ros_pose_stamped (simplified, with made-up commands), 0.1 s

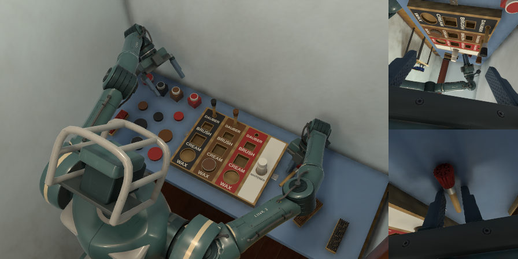R 523 -305 16, -41 12 -90, -29 -96 0, 26. L 540 206 200, -22 -75 -63, 97 -25 -5, 110. Base. Camera -171 -427 1369, 43 33 -84, 52 -85 -7
right_pose: {position: {x: 0.5233, y: -0.3053, z: 0.0164}, orientation: {x: -0.965, y: 0.143, z: 0.217, w: 0.031}}
right_gripper: {position: 0.0255}
left_pose: {position: {x: 0.5399, y: 0.2061, z: 0.1995}, orientation: {x: 0.706, y: 0.561, z: -0.355, w: 0.246}}
left_gripper: {position: 0.1100}
base: {forward: 0.0000, left: 0.0000, turn_left: 0.000}

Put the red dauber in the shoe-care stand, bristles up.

right_pose: {position: {x: 0.5234, y: -0.3055, z: 0.0164}, orientation: {x: -0.965, y: 0.143, z: 0.216, w: 0.030}}
right_gripper: {position: 0.0000}
left_pose: {position: {x: 0.5398, y: 0.2062, z: 0.1993}, orientation: {x: 0.706, y: 0.561, z: -0.355, w: 0.246}}
base: {forward: 0.0000, left: -0.0003, turn_left: 0.000}
